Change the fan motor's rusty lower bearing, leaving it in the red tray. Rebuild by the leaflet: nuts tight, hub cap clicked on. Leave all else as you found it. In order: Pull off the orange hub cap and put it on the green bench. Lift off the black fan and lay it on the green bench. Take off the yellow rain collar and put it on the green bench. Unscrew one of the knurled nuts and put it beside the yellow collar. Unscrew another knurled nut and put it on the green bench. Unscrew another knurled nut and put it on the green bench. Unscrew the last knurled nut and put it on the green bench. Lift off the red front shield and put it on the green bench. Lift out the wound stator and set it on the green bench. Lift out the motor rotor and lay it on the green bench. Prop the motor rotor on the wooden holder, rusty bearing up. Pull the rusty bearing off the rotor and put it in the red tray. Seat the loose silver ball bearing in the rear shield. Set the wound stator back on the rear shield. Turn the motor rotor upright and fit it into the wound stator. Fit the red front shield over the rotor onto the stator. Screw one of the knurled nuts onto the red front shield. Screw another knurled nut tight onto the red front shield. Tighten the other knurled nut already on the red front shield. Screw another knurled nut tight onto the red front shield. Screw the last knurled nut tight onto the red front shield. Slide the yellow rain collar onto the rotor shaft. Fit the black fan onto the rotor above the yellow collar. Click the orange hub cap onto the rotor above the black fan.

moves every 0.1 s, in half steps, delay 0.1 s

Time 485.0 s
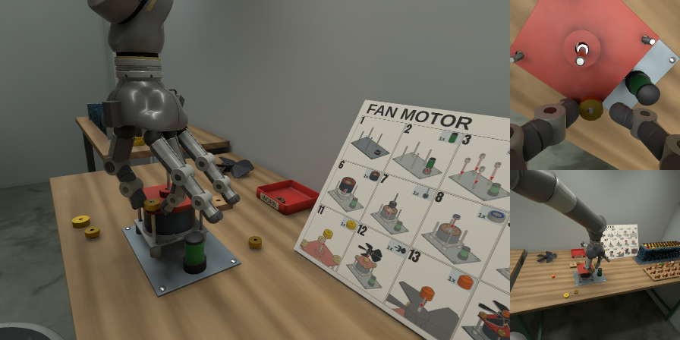C519 R463548352504600499597496476030t500472676i530622659m500525678r470621660e376433380

R502500502500472500500i500502498r500503497
R500500500500470500500r500505496
R500500500500470500500
R502500500500472500500
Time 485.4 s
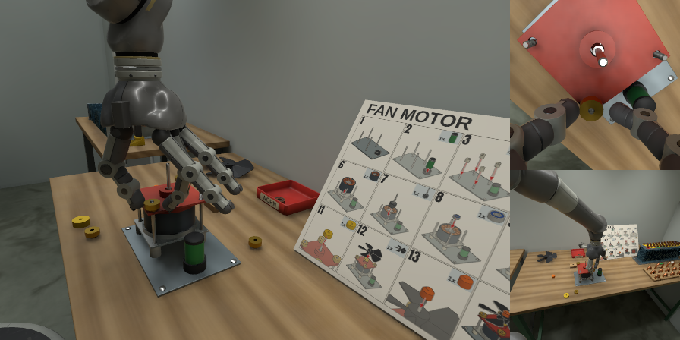C519 R463548352504600500600496496030t500472676i530623658m500525678r470623659e376433378

R500500500500474500500r500501499
R500498500500484500500t500501500
hold
hold
